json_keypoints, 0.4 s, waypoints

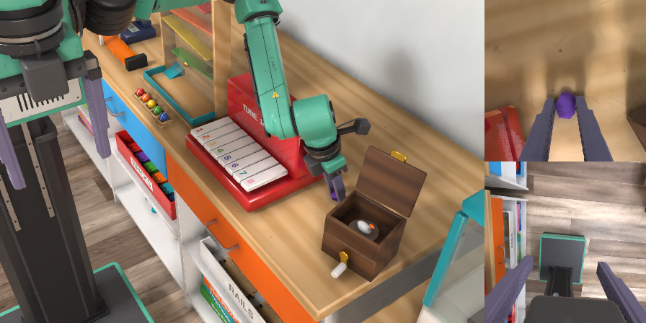R 416 6 409, 0 0 -100, 0 -100 0, 80. L 321 534 14, 6 33 -94, 98 -18 0, 25. Camera 874 -74 766, -64 43 -64, 55 83 1
{"right": {"points": [416.2, 6.2, 529.3, 415.9, 56.1, 409.3, 415.9, -43.9, 409.4]}, "left": {"points": [313.9, 494.6, 127.1, 343.2, 530.4, 14.2, 299.0, 538.5, 14.2]}}

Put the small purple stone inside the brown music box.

{"right": {"points": [416.2, 6.3, 529.3, 416.0, 56.2, 409.3, 416.0, -43.8, 409.3]}, "left": {"points": [314.7, 496.3, 168.1, 340.7, 533.2, 55.2, 301.8, 535.3, 53.7]}}
